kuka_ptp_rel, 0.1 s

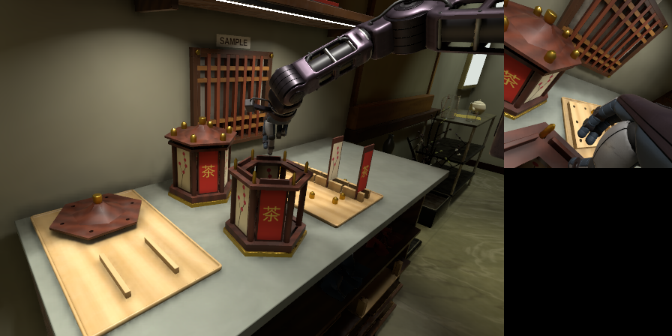R joints 94 0 -122 76 61 -73 117, 581 34 212, 6 -4 -100, 89 -45 7, 23, tips 13 20 105, 20 55 105, 6 55 105, -8 34 54, -18 33 49. Torso joints 850. Base. Camera -11 465 446, 78 -50 -37, -52 -85 6

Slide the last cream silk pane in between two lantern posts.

PTP_REL {A1 0.93, A2 2.01, A3 0.12, A4 1.34, A5 -0.37, A6 1.04, A7 -1.62}
GRIP(22.3)
SET_little({little_x -0.2, little_y 0.0, little_z 0.9})
